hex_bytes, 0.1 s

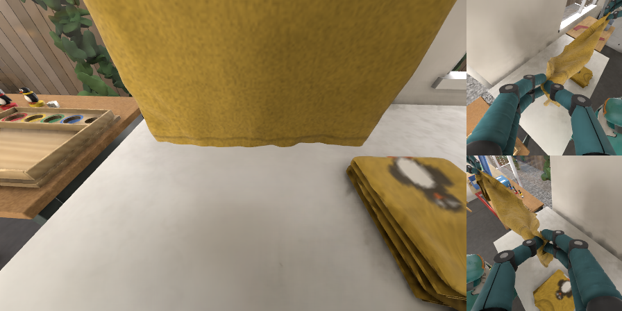R 224 -233 214, -64 59 49, 65 9 75, 0, tips 0 -10 146, 12 4 147, -12 4 146. L -192 -238 235, 69 59 41, 56 -7 -83, 0, tips 0 7 146, 12 -5 147, -12 -5 147. Base. Head 3 42. Camera 262, 0 67 74, 100 0 0

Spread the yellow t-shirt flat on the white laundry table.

7D081F7E7800800800FFF8008008008008008008008008007D77E97EC800800800FFA800800800800800800800800800800800800800800
